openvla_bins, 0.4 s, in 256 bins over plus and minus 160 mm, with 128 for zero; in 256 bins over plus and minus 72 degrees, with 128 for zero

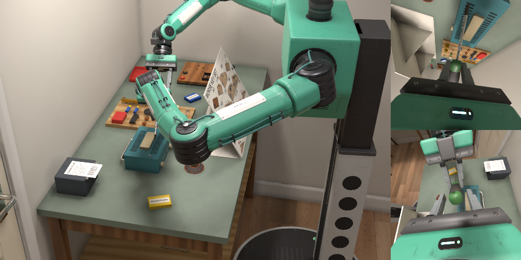R -130 -152 1964, -7 97 -25, -100 -5 8, 54. L -135 -84 1942, 5 32 95, -100 -5 7, 26. Base. Camera 1245, 0 -83 -55

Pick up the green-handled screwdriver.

126 152 122 128 128 128 125 128 128 128 128 128 128 0 128 128 128
